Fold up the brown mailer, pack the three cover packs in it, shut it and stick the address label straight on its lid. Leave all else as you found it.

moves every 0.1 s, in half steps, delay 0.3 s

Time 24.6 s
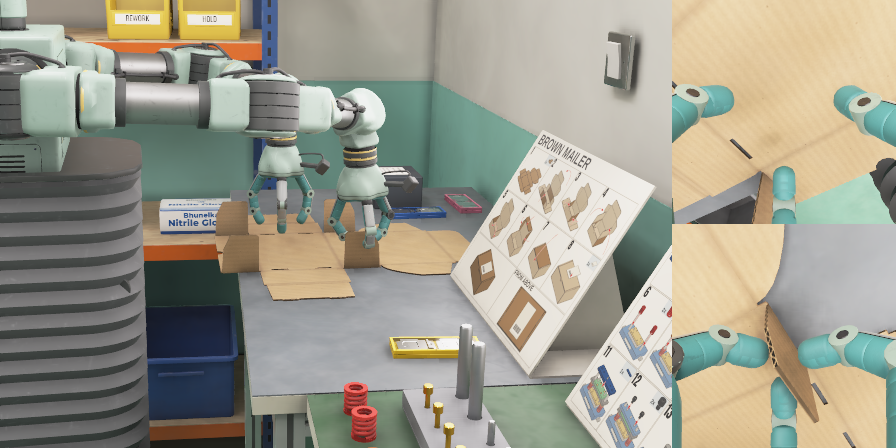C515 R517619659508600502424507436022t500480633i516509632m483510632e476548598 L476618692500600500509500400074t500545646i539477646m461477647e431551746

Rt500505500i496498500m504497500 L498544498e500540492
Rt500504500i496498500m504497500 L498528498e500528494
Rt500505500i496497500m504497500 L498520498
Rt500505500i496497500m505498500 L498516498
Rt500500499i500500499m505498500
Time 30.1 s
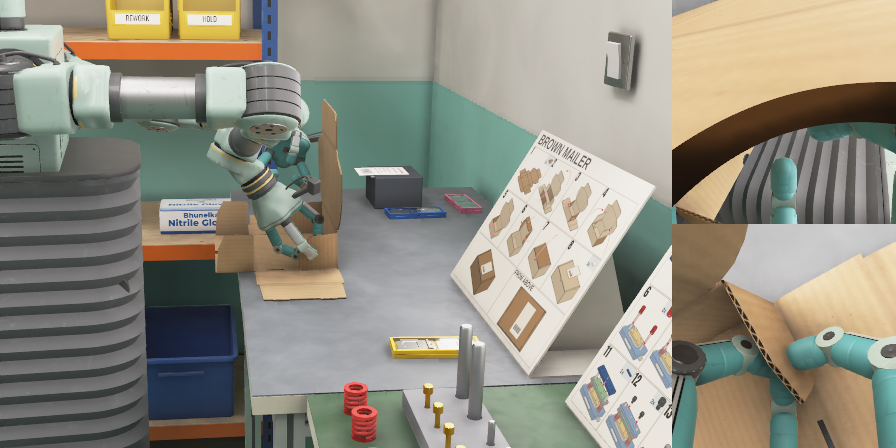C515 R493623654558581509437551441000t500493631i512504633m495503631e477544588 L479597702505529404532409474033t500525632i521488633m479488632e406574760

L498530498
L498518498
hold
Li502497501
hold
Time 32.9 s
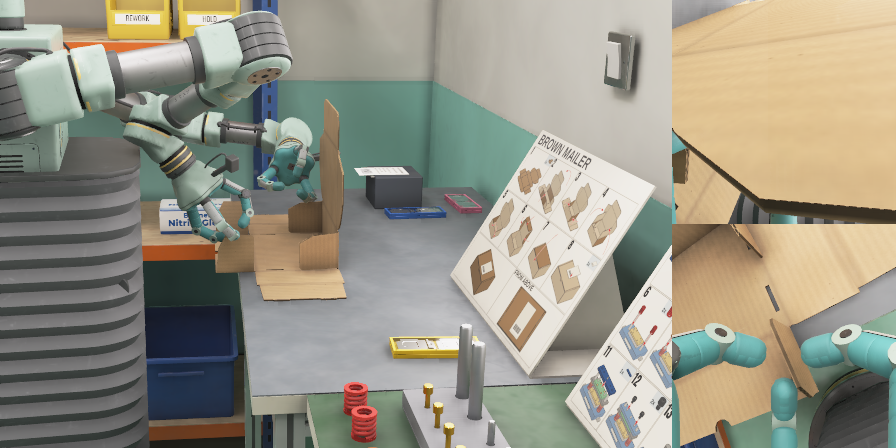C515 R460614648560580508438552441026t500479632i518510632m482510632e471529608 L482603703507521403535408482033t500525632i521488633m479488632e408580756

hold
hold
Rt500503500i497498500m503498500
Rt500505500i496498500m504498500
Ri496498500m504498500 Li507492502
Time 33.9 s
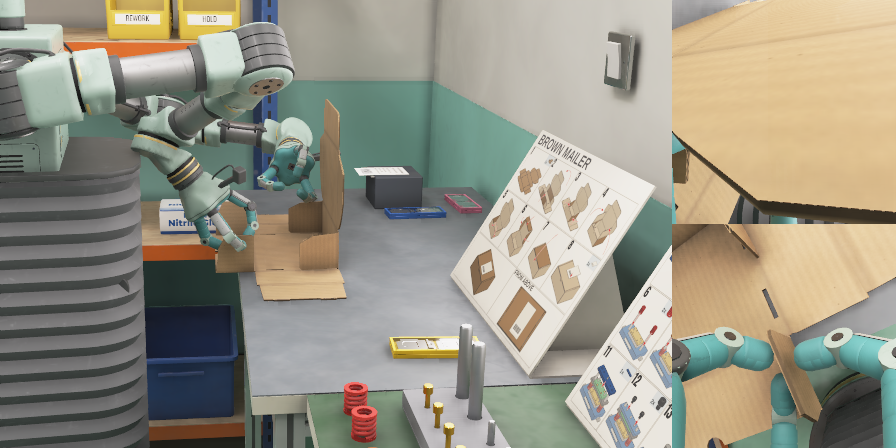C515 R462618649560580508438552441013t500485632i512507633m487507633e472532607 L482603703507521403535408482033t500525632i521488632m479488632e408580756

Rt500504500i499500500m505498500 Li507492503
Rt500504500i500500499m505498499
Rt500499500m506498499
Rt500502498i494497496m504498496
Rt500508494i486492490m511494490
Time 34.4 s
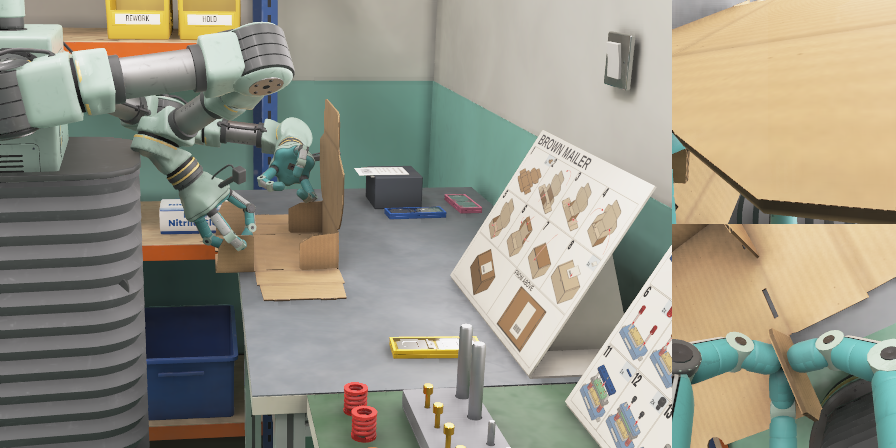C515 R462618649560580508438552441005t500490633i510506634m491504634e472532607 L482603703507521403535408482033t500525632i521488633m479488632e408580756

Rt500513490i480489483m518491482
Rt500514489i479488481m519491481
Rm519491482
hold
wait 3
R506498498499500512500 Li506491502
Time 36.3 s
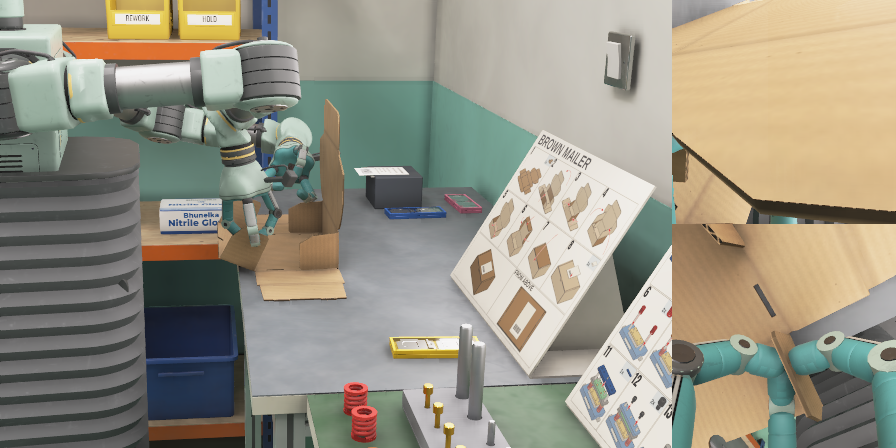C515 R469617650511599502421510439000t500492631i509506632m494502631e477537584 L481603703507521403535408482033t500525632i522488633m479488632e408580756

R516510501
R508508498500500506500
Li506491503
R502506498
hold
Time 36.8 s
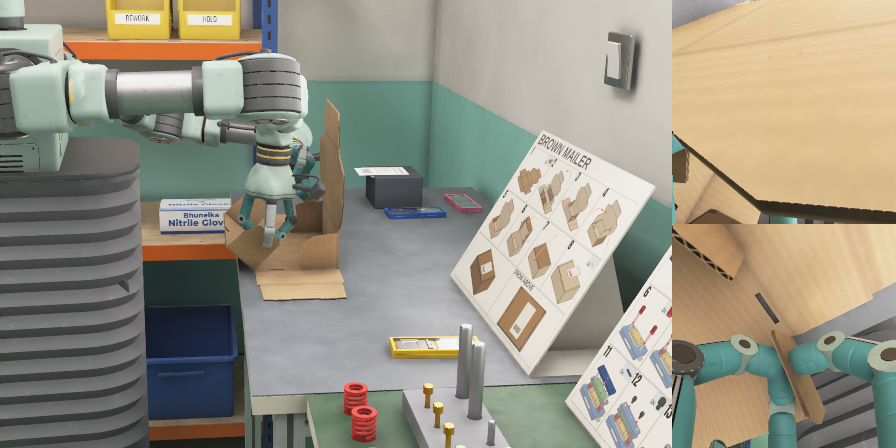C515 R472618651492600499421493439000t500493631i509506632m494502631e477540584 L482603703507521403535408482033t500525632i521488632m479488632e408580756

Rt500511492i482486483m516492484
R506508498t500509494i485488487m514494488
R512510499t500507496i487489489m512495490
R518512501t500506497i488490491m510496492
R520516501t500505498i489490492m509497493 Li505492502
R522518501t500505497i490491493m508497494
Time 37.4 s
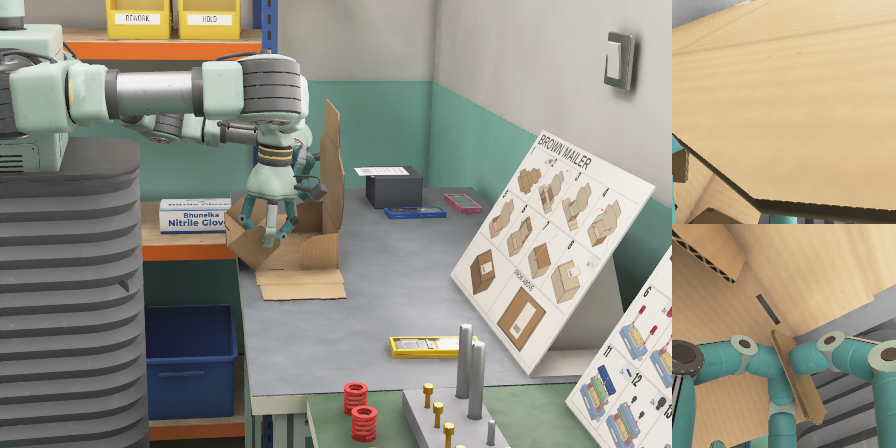C515 R473618651491600499421493439000t500493631i509506632m494502631e477540584 L481603703507521403535408482033t500525632i521488633m479488632e408580756

R524518501i491491493
R524520501i491492493m507498495
R522520501t500504497
R520520499
R520522499m507498495
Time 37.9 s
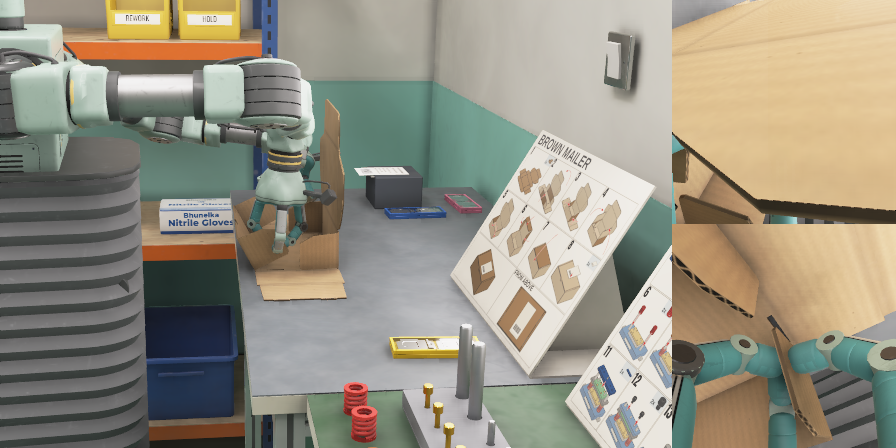C515 R477621652491600499421492439001t500493631i510506633m494502632e477542585 L482603703507521403535408482033t500525632i521488633m479488632e408580756

R518524501t500504498i492493494
R514524501 L498510496500500502500
R510518501 L496512496504498492500
L492516494509496480500
L490520493514494471500
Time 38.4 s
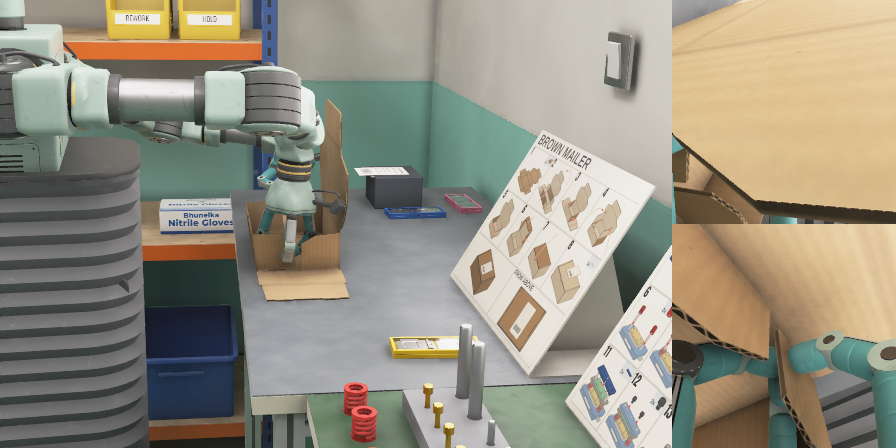C515 R481626652491600499421492439001t500492631i510505633m494502632e477545586 L482603703507521403535408482033t500525632i521488633m479488632e408580756

L492522494516494469500i504491502
Rm506498496 L492520492516494469500
L492520492514494471500
L494520494509494480500
L496518496i503492502
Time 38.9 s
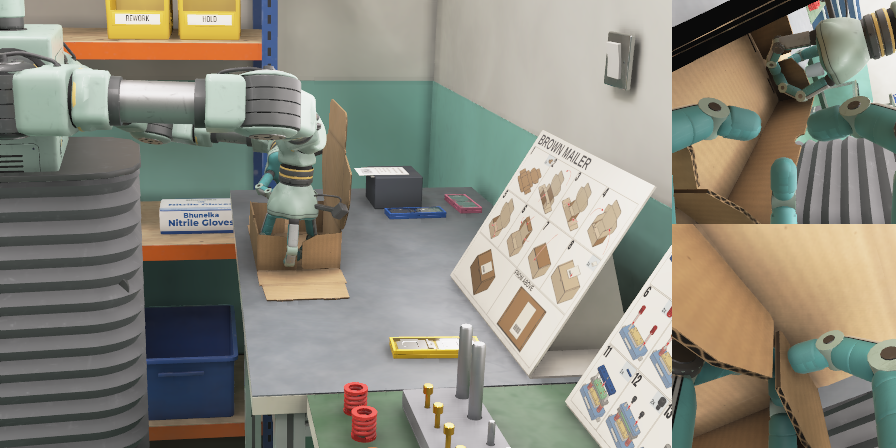C515 R482627652491600499421493439001t500492631i510505633m494502632e477546587 L481605702515528405517405475033t500525632i522488633m479488632e403581759

L498516498
hold
hold
Li502491502
hold
Rt500503498i494495495m505498496
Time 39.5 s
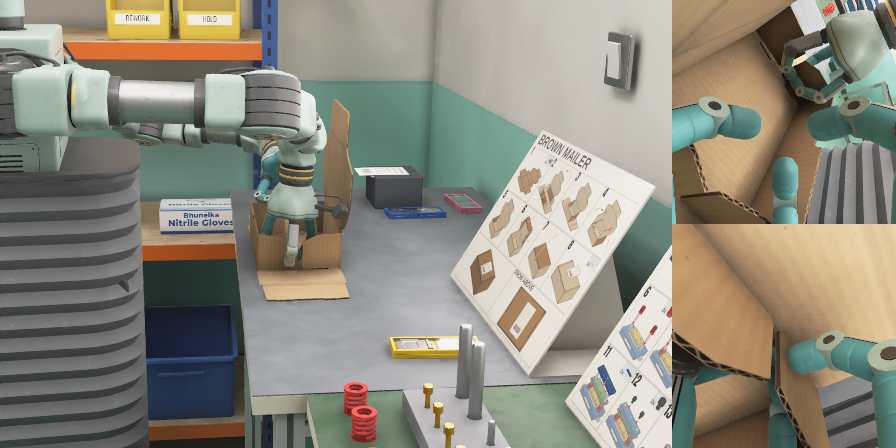C515 R482627652491600499421492439001t500492631i510505633m494502632e477546587 L480607702522531408506405469033t500525632i522489633m479489632e397582761

R500500498t500501500i498498499m502499499 Lm499498500
R498498498t500499500i501500500m499500500 Li502490502m499497501
Rt500498500i502501500m498501500
R498496498t500496500i503502500m497502500 Lm499497501
R500484498t500496500i504502500m497502500
R500466498t500488501i510506500m489507500 Li502489502
R494434496502500496500t500483502i512507499m485510500
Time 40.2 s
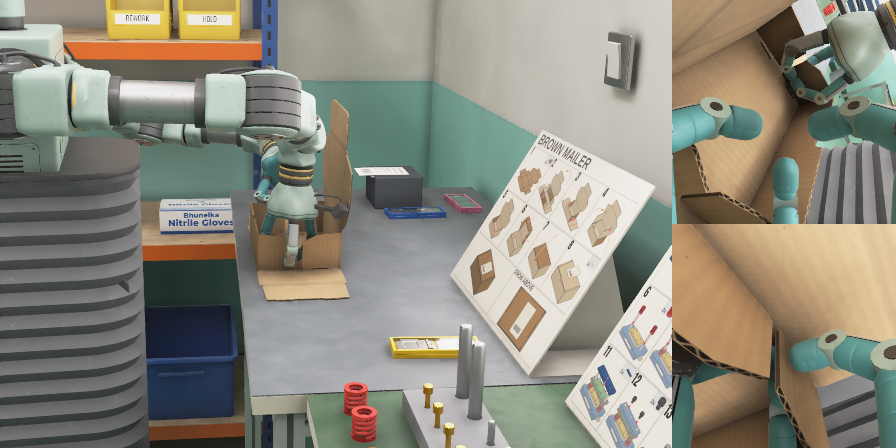C515 R482627652491600499421493439005t500491632i511506633m492503632e477546586 L480607702522531408506405469033t500525632i521489633m478489633e397582761

R488408491502500492500t500486502i509506500m486509500 Lm500496500
R487394479503500490500t500492501 Lm501496500
R490398461505500490500t500498499
R502426434506500492500m499501501 Li503490502m501496501
R513458409510500497500
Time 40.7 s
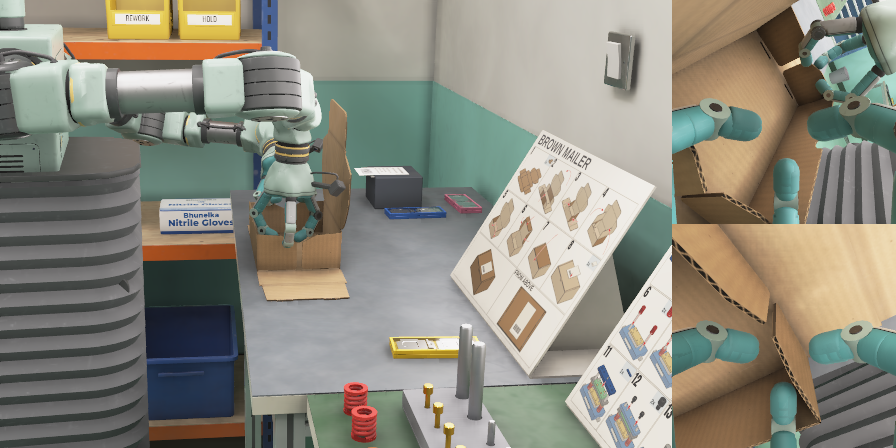C515 R481614651495600500421496439037t500473634i523513632m477513632e477539584 L480607702522532408506405469034t500525632i521488633m477489633e397582761

R524494395510500499500 Lm502496501
R526516393512500501500 Lm502495500
R525536401510500503500
R523548413508500502500
R518560435506500502500
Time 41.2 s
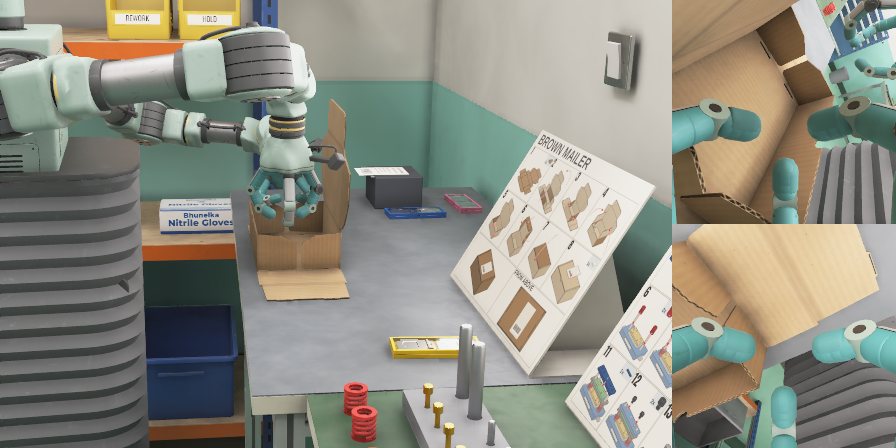C515 R483604632499600508421504439041t500472632i524514633m475514633e474530559 L480607702522532408507405469033t500525632i521487633m478488633e397582761

R512570459504500500500 Li504491501
R505578478
R502578492
R500554498
hold
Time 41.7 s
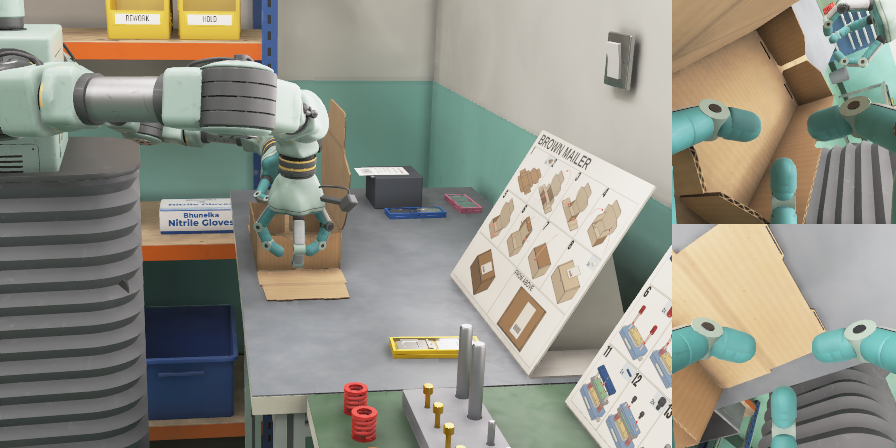C515 R487618618498599512421506439040t500472632i524514633m475514633e471540546 L480607702522532408507405469033t500525632i521487632m479487633e397582761

Li504492502
Lm500497501
Li504492503
hold
hold
hold
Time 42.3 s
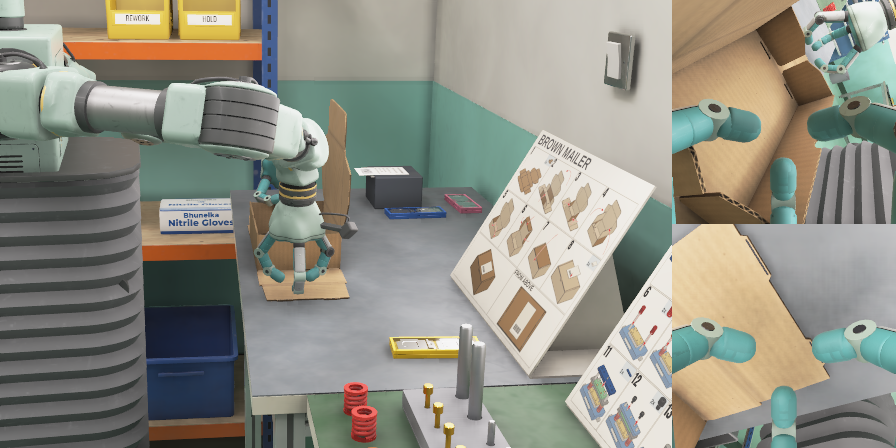C515 R487625618498599512421506439040t500472632i524514633m475514633e471545546 L480607702522532408507405469033t500525632i521488632m479487633e397582761

R500500502 Lm500497500
hold
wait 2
R502506502 L498516498
R504516502500498500500 L498518498
R504522502 L498520498
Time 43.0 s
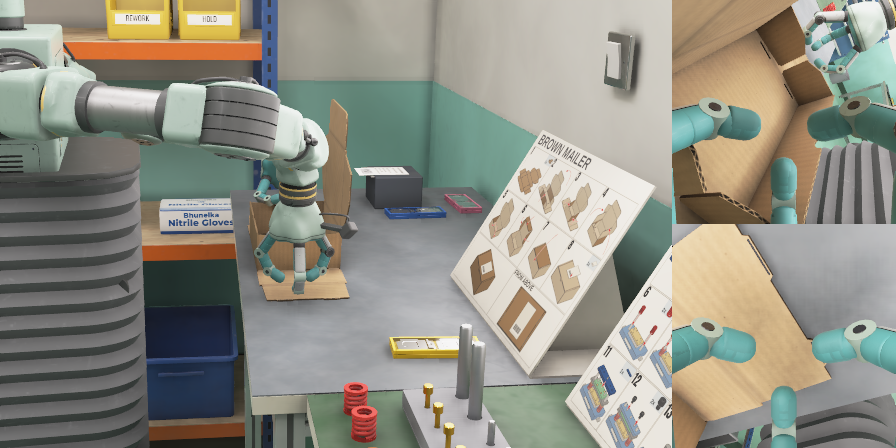C515 R487625618498599512421506439040t500472632i524514633m475514633e471545546 L480607702522532408507405469033t500525632i521488633m479488633e397582761

R504522502500498500500e503510510 L498522498i503491501
R502518504e503508510
R500514506e503506510
R499508510
R497502516 Lm500495501
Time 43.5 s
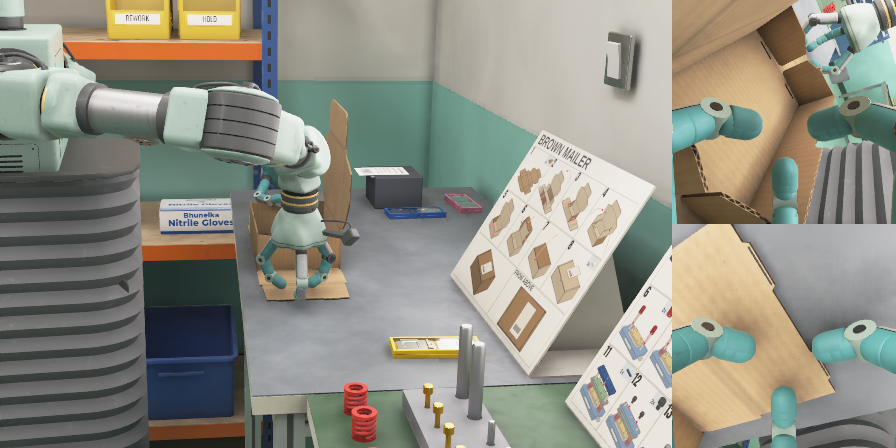C515 R488628619498599512421506438040t500472632i524514633m475514633e472547547 L480607702522532408507405469033t500525632i521489633m479489632e398582761

R497502520 Li504489503m500494501
R497502520i500499500
R497500516 Li504488503
R497500512 Lm499493501
R497496510506500500500i496497500
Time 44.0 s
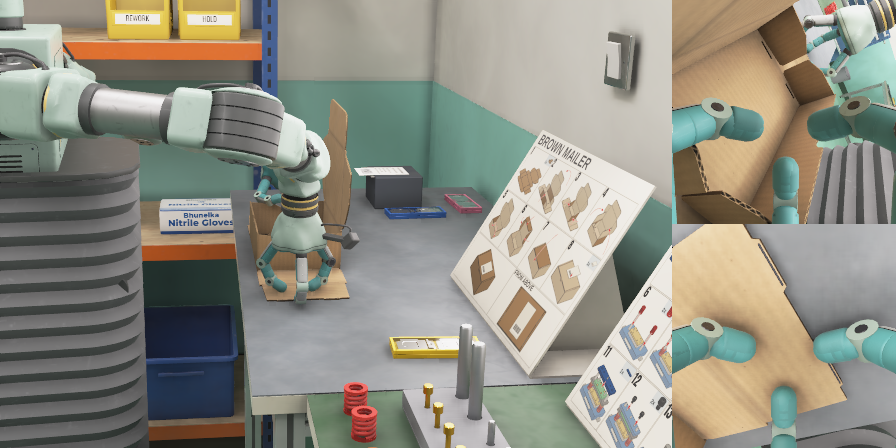C515 R488630621498599512421506438041t500472632i525515632m475514633e473547550 L480608702522532408507405469032t500525632i521489632m479489632e398582761

R498492506510500501500i495496500
R498486504518498503500i493495499
R500480504524498503500i492494498 Li504487503m499493501
R500474504532500506500i491494497
R500470504536500506500i490493497
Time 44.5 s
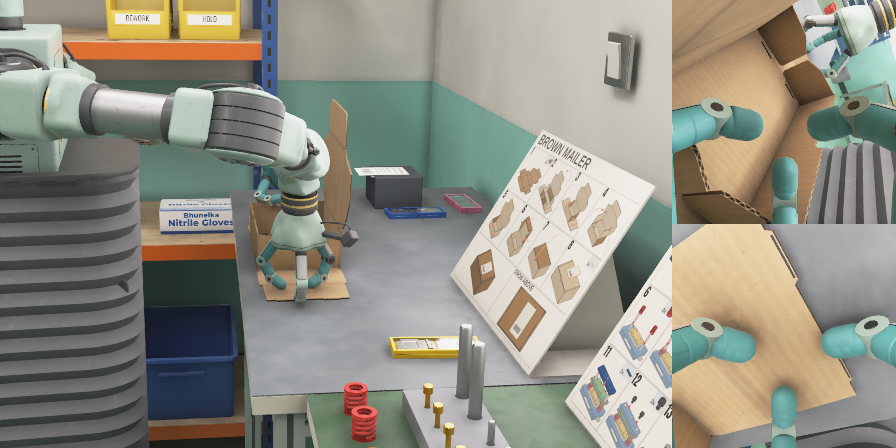C515 R487629622498599515421508439045t500472632i530517634m475514633e472548549 L480607702522532408507405469032t500525632i521489632m479489632e398582761

R500468506536500506500i489492496 L498522498m499493501
R499468510532498504500i487492495
R497470516526498503500i486491494
R497472522518498501500 Li504487502
R494474532i485490494 L498518500
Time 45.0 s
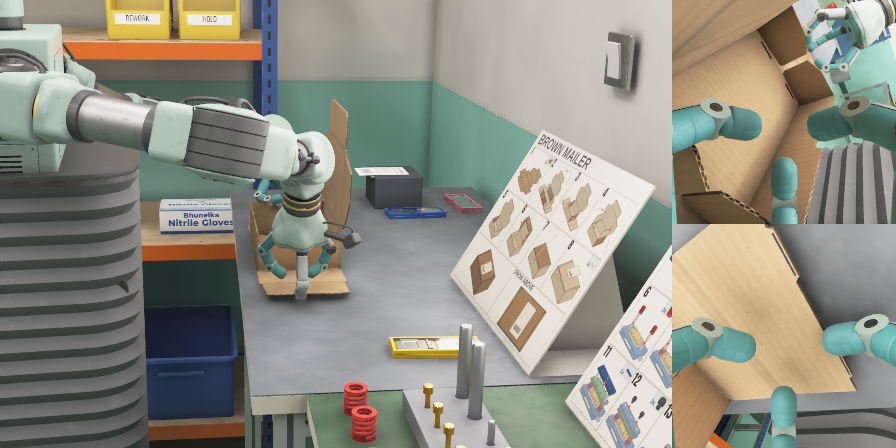C515 R487624622494593537421518442045t500472632i530517635m475514633e466552536 L480607701522532408507405468033t500525632i521488633m479488632e398582761

R492478540502500500500i486490495 L498514502
R491486548496498500500i487490496 L498514502
R491494552490498499500 L498514502
R491502550486498499500i498497505 Li504490502m499496501
R492508544484500497500i505501510 Li503490501
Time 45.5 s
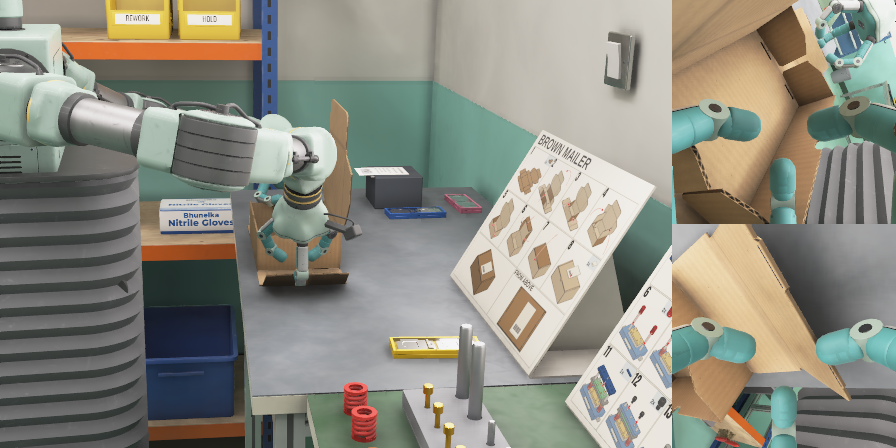C515 R487617625494589544420523444037t500472632i520512626m475514633e467551537 L480607701522532408507405468034t500525632i521486633m479486633e398582761

R494516536488500497500i511504513 Li503491501
R495516528492500498500i511505508 Lm500497500
R497522512492500500500i509505504
R498532500492500500500i506504502 Li504491502m500498500
R501538488i504503500
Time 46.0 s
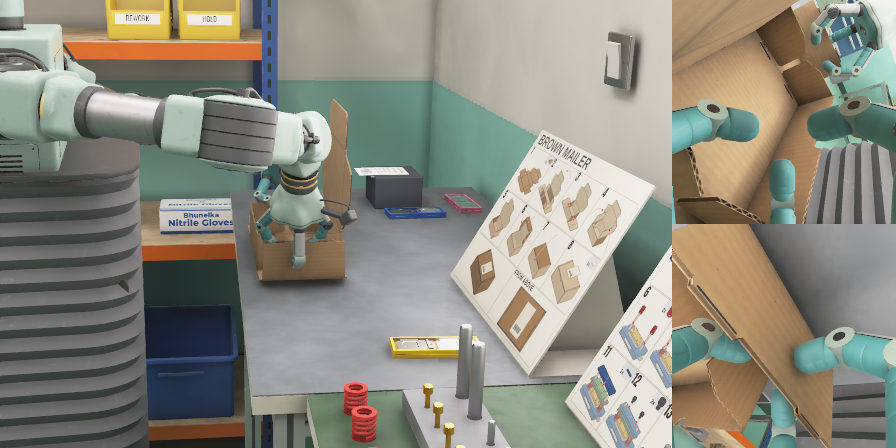C515 R486618635495593535421518441036t500472632i518509632m475514633e472549548 L481607702522532408507405469035t500525632i521486633m478486633e398582761

R501538486500500500500 Li504492502
R501526488502500500500i500501499
Ri499501499 Lm501498500
Ri498500498
Ri498499498 Li503492502
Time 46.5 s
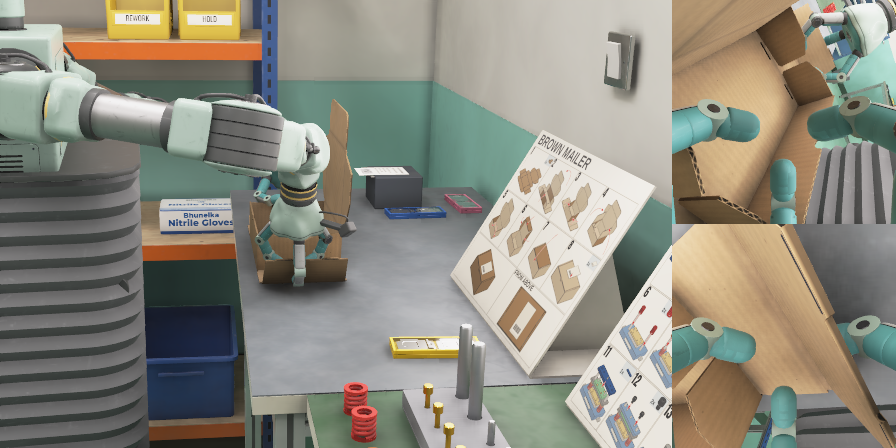C515 R486626634495595532421516440043t500472632i528515635m475514633e472553549 L480607702522532408507405469034t500525632i521487633m478487633e398582761

Ri498499499
Lm501498501
R500500500492500498500i498499500
R500502504482500497500
R500504508476500497500 Lm501498500
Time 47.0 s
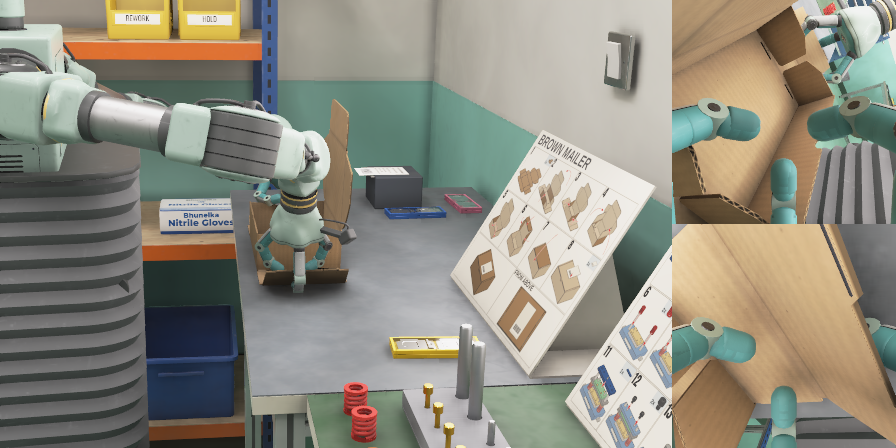C515 R486627633495594532421516441042t500472632i526515633m475514633e472553548 L480607702522532408507405469034t500525632i521487633m478487633e397582761

R497504510472500497500
R497508510466500494500i499500499
R497510512460500494500 Lm501498500
R497510510462500494500
R498506508472500495500
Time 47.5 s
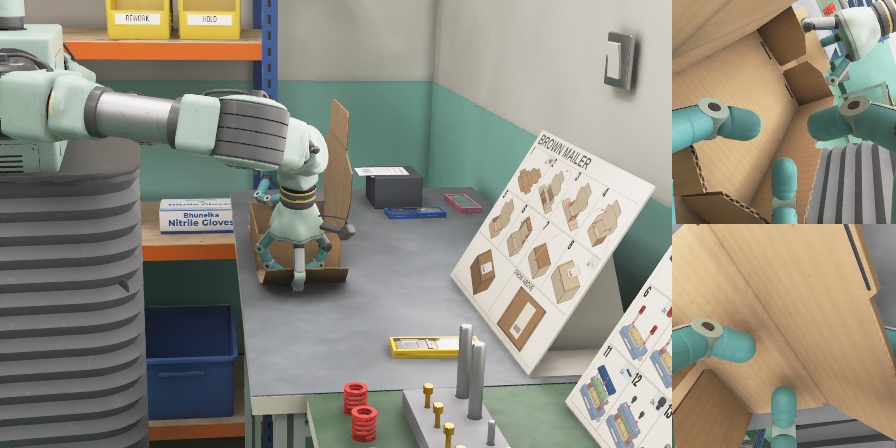C515 R486628634497598520421510439041t500472632i525514633m475514633e474550556 L480607702522532408507405469034t500525632i522488633m478488633e397582761

R498498504494500498500 Li502492503
R498492502518500503500i497498499e496504464 L498514498498502502500
R498488498534500506500
R500484496542500506500i496498499 L498512496
R500478496542500506500i496498499 Li503491501m501498499
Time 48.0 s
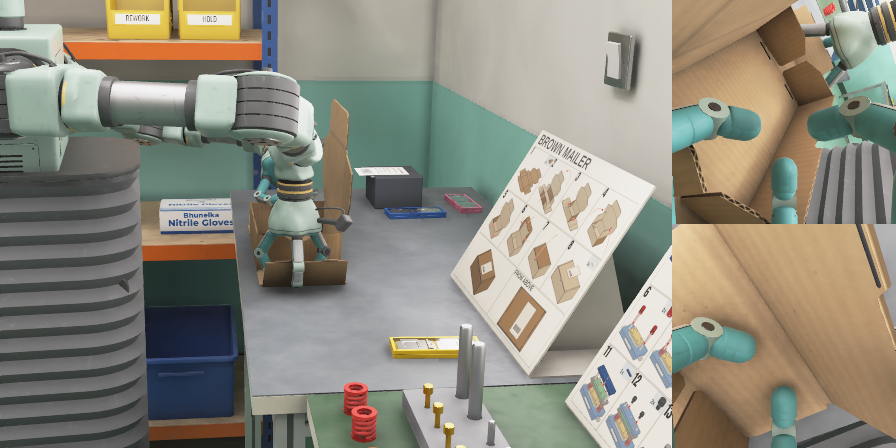C515 R486629635501600498422499438042t500472632i526515633m475514633e477545571 L480607702522532408506405469034t500525632i521488633m478488633e398582761

R500476496542500506500
R500474496542500506500 Lm501497500
R500474496542500506500
R500466502536500506500
R497458514526500503500
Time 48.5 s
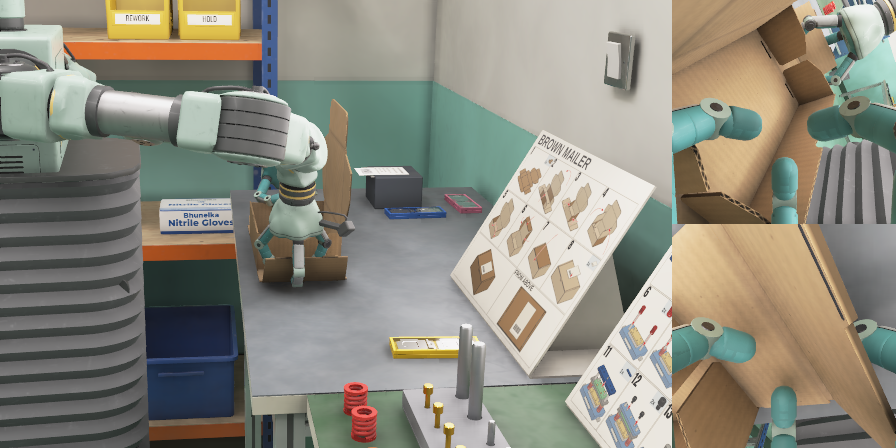C515 R485625635496595530421515440040t500472632i524514632m475514633e472551550 L480607702521532408506405469033t500525632i521488633m479489632e398582761

R494452530508500500500
R492454540490500497500
R492462544476500497500 Lm500497500
R492474540472500497500 Lm500497501
R494480536470500496500 Li502492501
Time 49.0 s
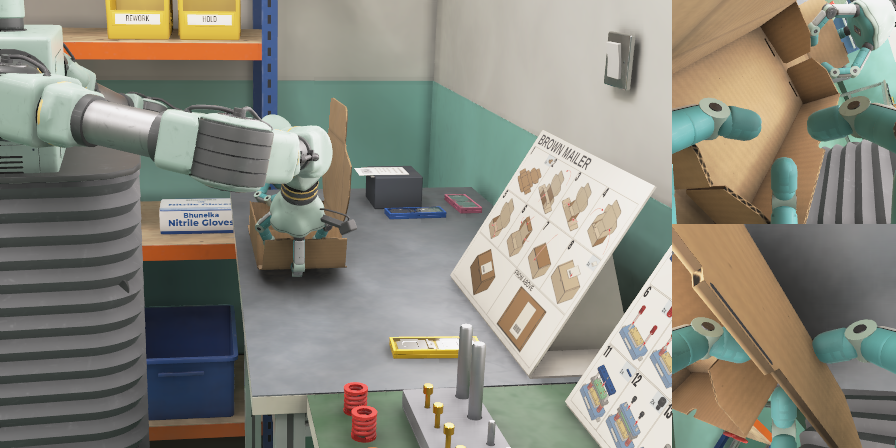C515 R485618637493587548421525444041t500472632i524514632m475514633e469554543 L480607702521532408506405469033t500525632i521488633m479488632e398582761

R494482534470500496500
R494484542464500494500
R491484552458500494500
R489486559456500492500 Li503491501m500497500
R489490559460500494500i498498500
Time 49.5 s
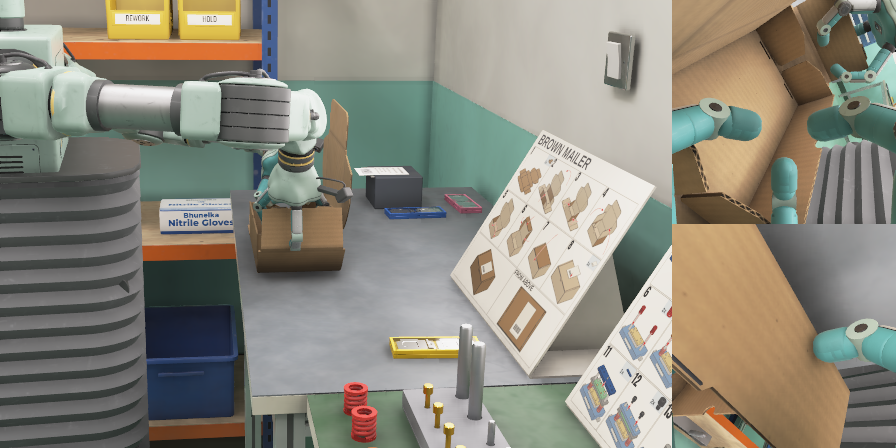C515 R484611646496596528421514440041t500472632i525514632m475514633e476541563 L480607702521532408506405469033t500525632i521488633m479488633e398582761

R492494544472500495500
R497498522
Lm500496500
Ri499500500
hold
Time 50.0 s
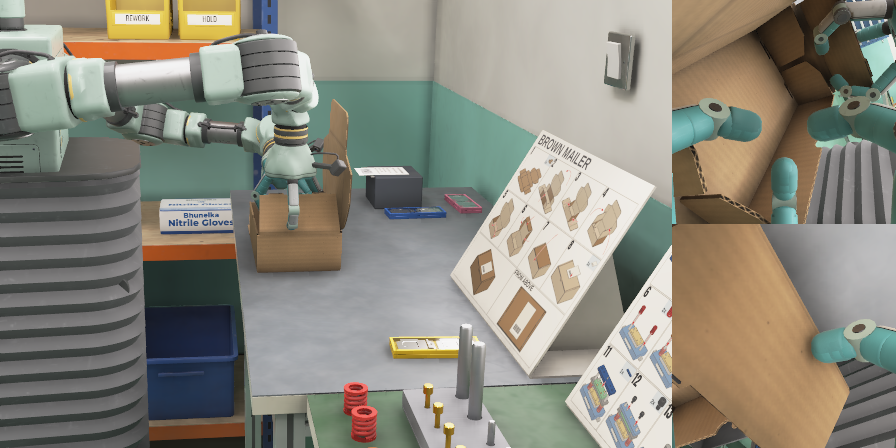C515 R482609656499600502422501438040t500472632i524513632m475514633e476533587 L480607702521531407506405469033t500525632i521488632m479488633e398582761

Rt500499500
R501486486514500503500t500498500i502501500m499501500 Li503491502m500496501
R504466464534500506500
R509448438550502509500i502501500
R512440425558502509500
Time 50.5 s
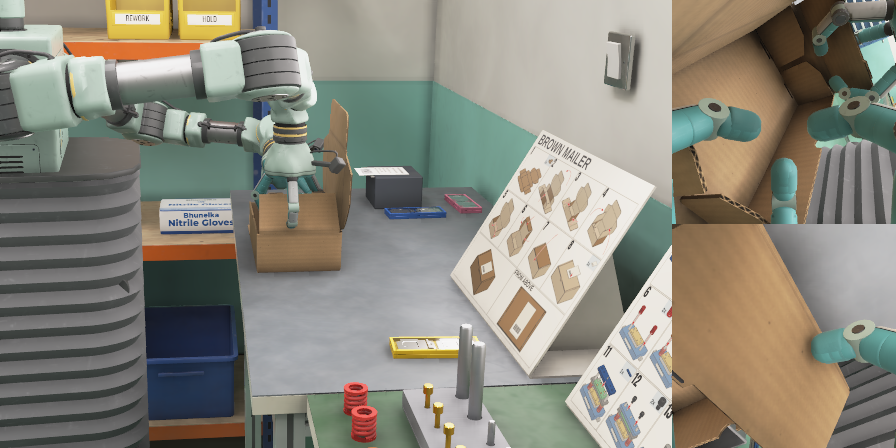C515 R482609657500600500422500438040t500472632i524514633m475514633e476532589 L480607702521532408506405469033t500525632i521488632m479488632e398582761

R514446421558506501500 Li502491503
R516460419555514491500
R518476421547524482500 Lm500497501
R520490423541530476500
R520500429536534472500
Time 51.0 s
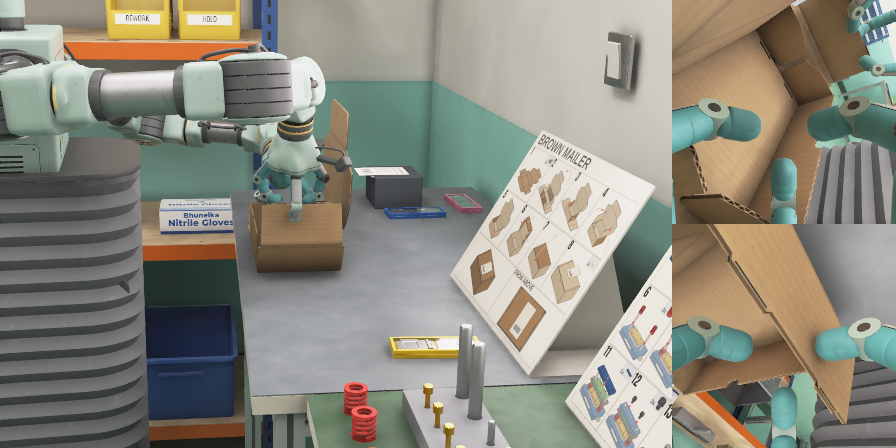C515 R484599646497594534421518442044t500470632i526515633m474515633e474537556 L480607702521532408506405469034t500525632i521488633m479487633e398582761

R520504433532538468500 L498514498i502492501
R519506437532540468500
R519508439530540468500 Lm500497500
R515506453523530475500
R507502474513518485500e471522472 Li502492501
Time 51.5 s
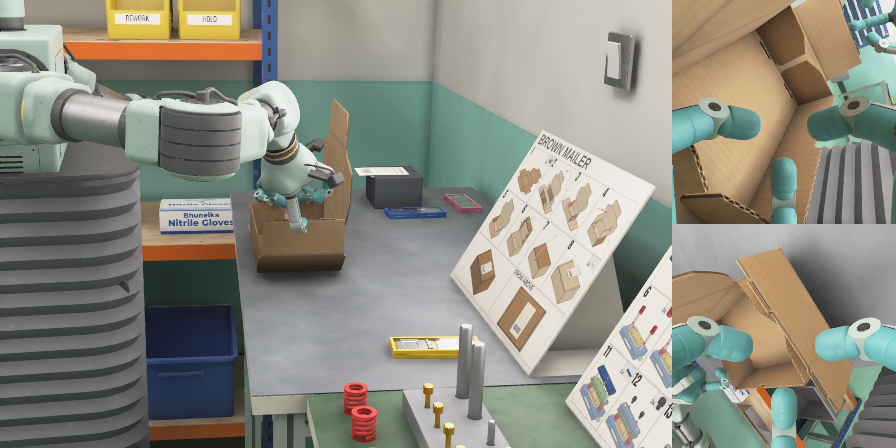C515 R490597628528574561418552475044t500470632i526515633m474515633e457551522 L480607702521532408506405469034t500525632i521488633m479487633e398582761

hold
hold
hold
hold
hold
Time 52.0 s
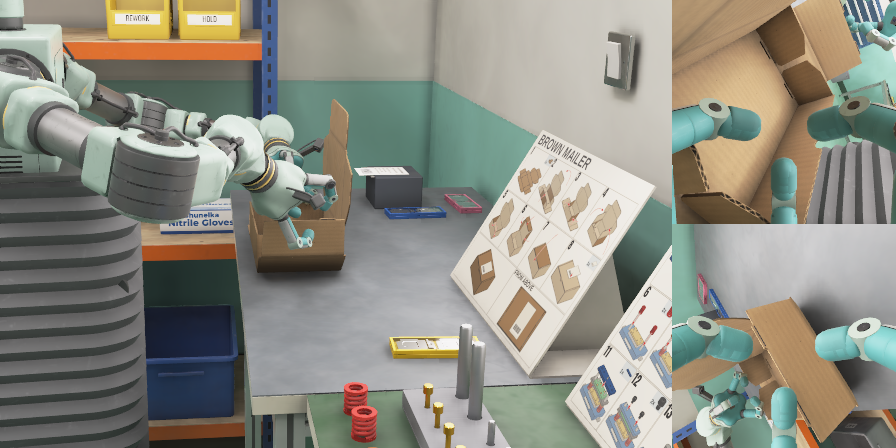C515 R493597620549561563424565497044t500470632i526515633m474515633e450556515 L480607701521532408506405469033t500525632i521488633m479488633e398582761

R499524484512492509500
R498550470523488515500
R495576474529490516500
R488582499530494510500
R480564539524498505500
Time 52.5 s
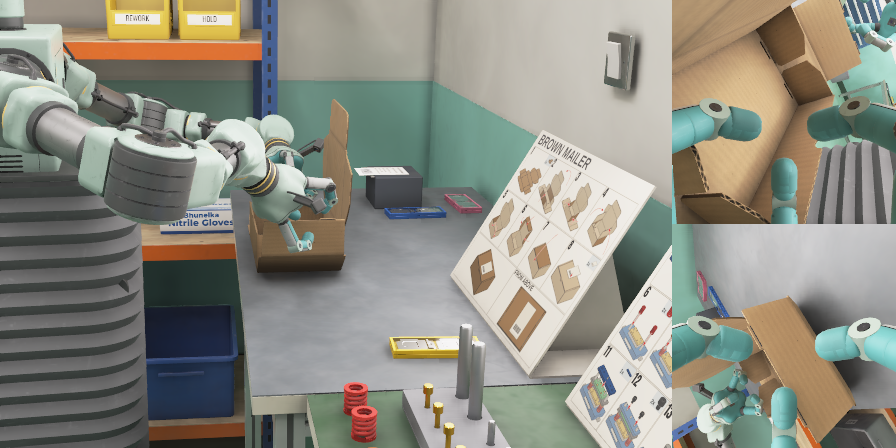C515 R493601618544559568421561497044t500470632i526515633m474515633e446558512 L480607702521532408506405469033t500525632i521488633m478488633e398582761

R474534573
R477490595498500500500
R481460601486502501500
R481452595491508514500 Lm501497500
R479464585502514532500
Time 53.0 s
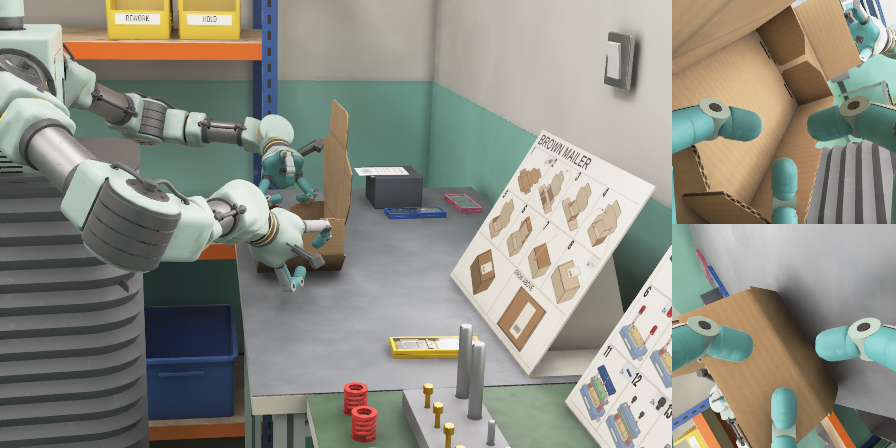C515 R489613625539550577418557504044t500470632i526515633m474515633e444570513 L480607701521532408506405469033t500525632i521488633m479488633e398582761

R478482577509520549500
R478496573505524554500
R476512565495526558500m499500499e551500589
R475524557485526557500e553482591
R476534539475528555500e549474587
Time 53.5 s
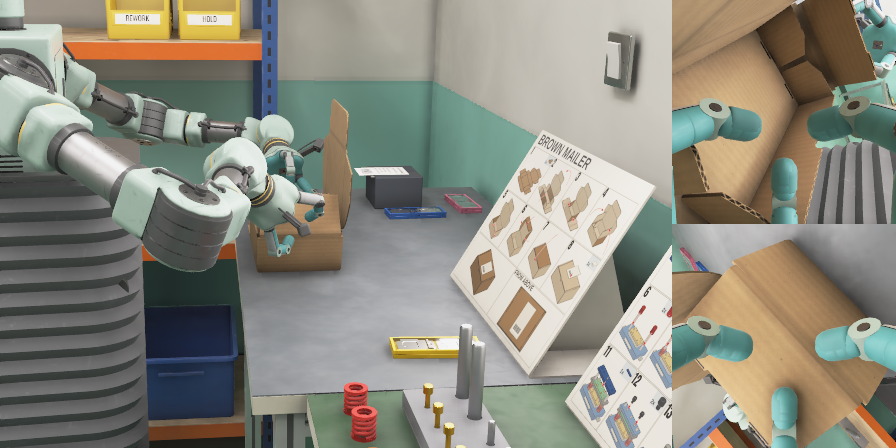C515 R485606645534559573409539511044t500470632i526515633m474515633e457575530 L480607702521532408506405469033t500525632i521488633m479488632e398582761

R479540523467530548500
R482544505464528536500m499502501
R484546497465526524500m499502502 Li503491502
R490538497473516513500t500499501i498503500m501502501
R496518498t500502499i494500498m505499499
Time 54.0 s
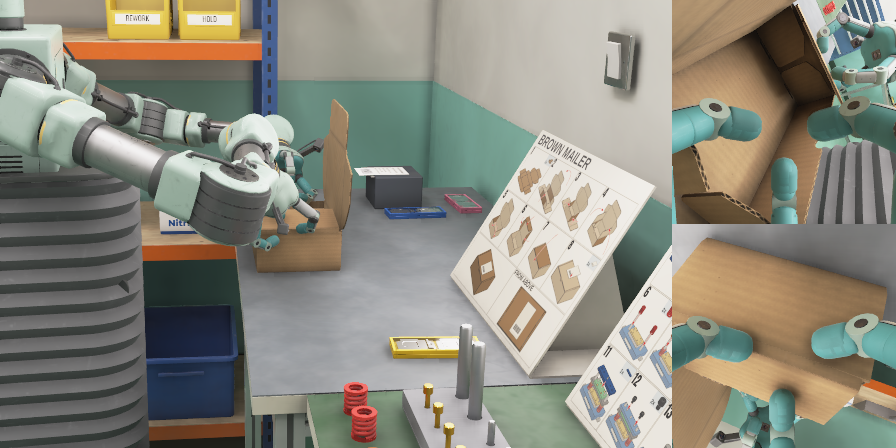C515 R480612653521580557405503530044t500470631i527511632m473514631e468573549 L480607701521532408506405469033t500525632i521488633m479488632e398582761

R498506498t500500501i499503501m503500501 Lm500496501
Ri500504502
Rt500499501
Rt500503500i498503502m502501500
R498508500492504498500t500506500i495500501m501501500
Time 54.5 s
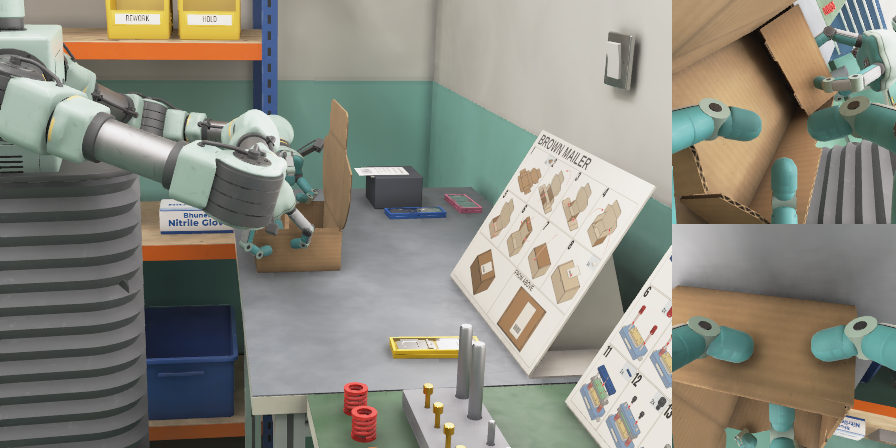C515 R479618653518589543408500539044t500470632i526512631m472514632e471570558 L480607702521532408506405469033t500525632i521488633m479488633e398582761

R496516502480508493500i495499500
R496520502473508489500t500505500i495499500
R498520500471506484500t500504500i495499500m500501500
R500518498473504483500t500498500i495500501
R500518498473502483500i495499501
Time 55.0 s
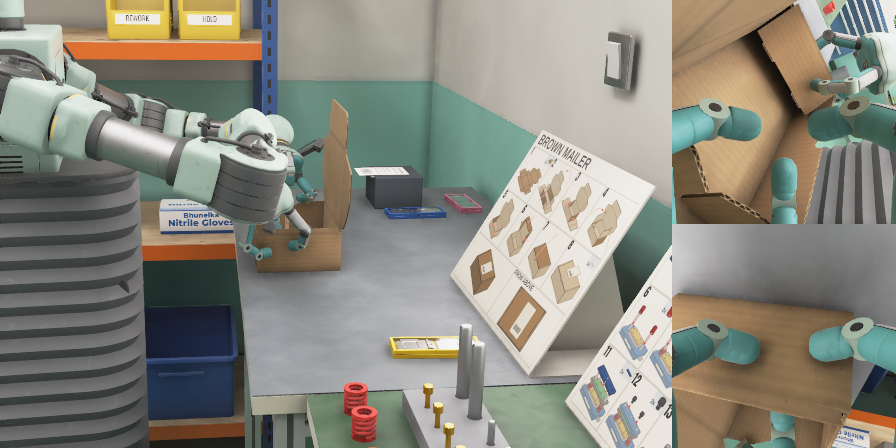C515 R478620652521591536409505541040t500475633i524511632m472516633e472569560 L480607702521532408506405469033t500525632i521488633m479488633e398582761

R500518498475502485500i495499500e511466561
R500516498477502485500i494499500e511456559
R500512498481502487500i494498500e509452555
R500510498483500489500i494498500e505462548
R500506498486500493500i494498500e502474538
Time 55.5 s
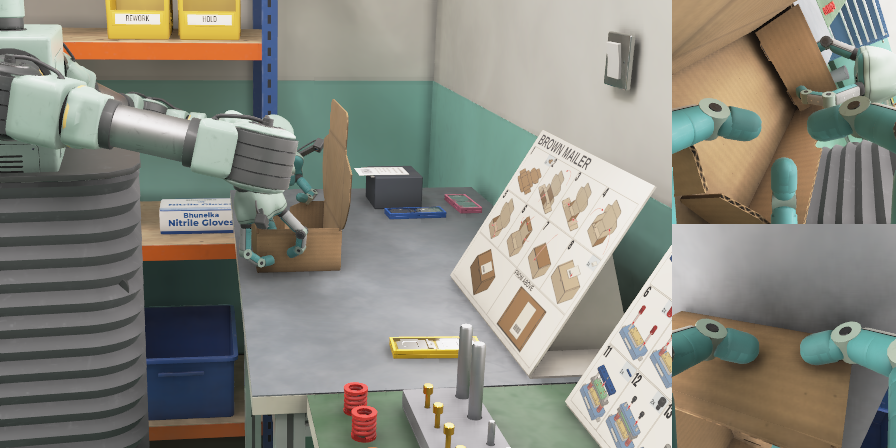C515 R478624651534593514412526541037t500474633i518509633m471517633e476560576 L480607702521532408506405469033t500525632i521488633m479488633e398582761

R500506496492500494500i494498499e501484524
R500506496i493498499e501484512
R498508496i493498499e502488504
Ri494499499 Lm501496500
Ri493498499
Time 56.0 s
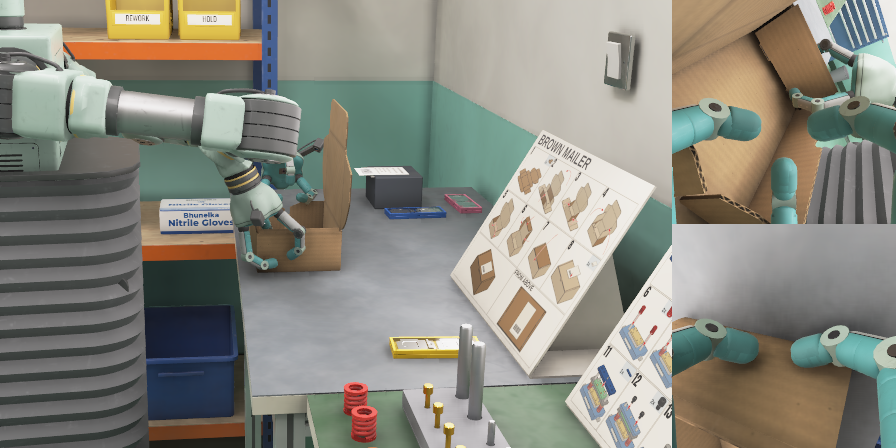C515 R479626651540591506415535538034t500474633i513505634m469517633e477553584 L480607702521531408506405469033t500525632i521488633m479488633e398582761

Ri493498499
Rt500502499i496500497m505499499
Rt500510495i487495489m516493494
Rt500516491i479491479m525487486
Rt500517489i475489474m529485481
Rt500510494i479494480m525488483
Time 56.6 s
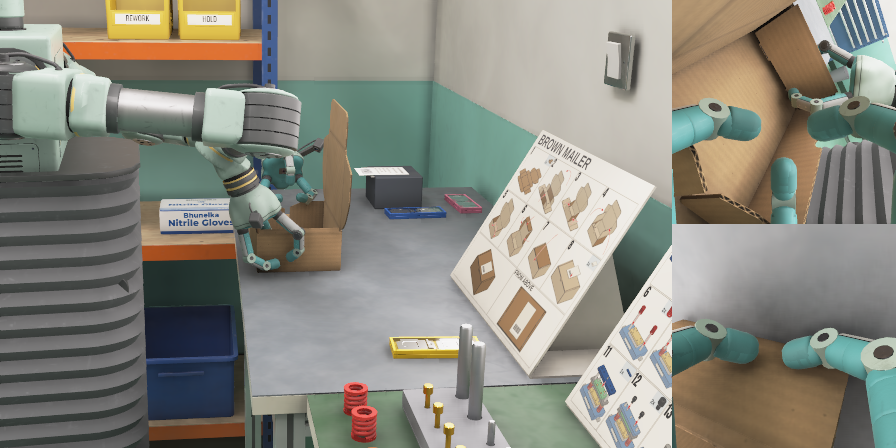C515 R478626651541591506415535538031t500475632i510502634m469516633e477552584 L480607702521532408506405469033t500525632i521488633m479488633e398582761

Rt500510496i479494484m520490487 Lm500497500
Rt500507498i482496489m513494492
Rt500504500i486498493m509496495
Rt500499501i491501497m504499498
Rt500495503i496504501m498502501 Li503492501
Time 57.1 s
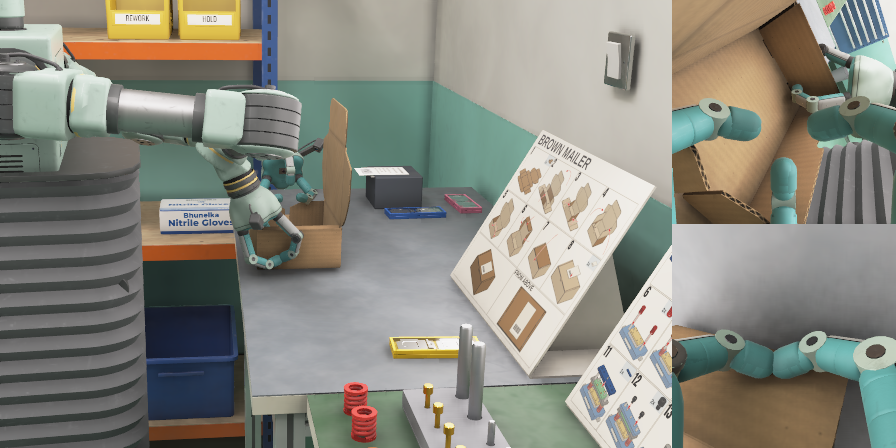C515 R478627650540591506415535538011t500486627i505497628m482509629e477552584 L480607702521532408506405469033t500525632i521488633m479488632e398582761

Rt500494503i497505501m498503501 Lm499496501
Rt500496502
Rt500504497i490500493m507496495
Rt500512492i481495483m517490488
Rt500517489i476491476m522487483
